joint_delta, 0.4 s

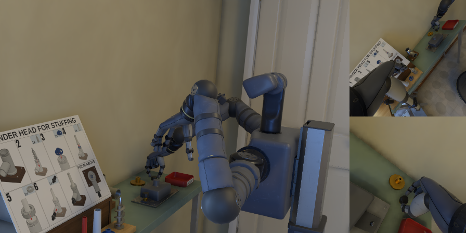R joints 112 41 -123 110 -120 56 -98, 572 -165 40, 0 1 -100, 100 0 0, 15, tips 16 27 124, 17 68 125, 6 45 62, -10 43 56, -22 42 51. L joints 97 98 -30 128 123 -105 24, 251 349 317, 0 0 -100, -94 34 0, 96, tips 15 12 123, 21 -106 124, 4 -106 125, -13 -107 122, -28 -104 102. Torso joints 619. Base. Camera -261 1520 669, 40 -90 -19, -91 -42 7

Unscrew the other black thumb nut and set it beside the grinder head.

R543411534510564629648507t499495500i498504500m500499510r500499506l500498504 L500500500499500500499500
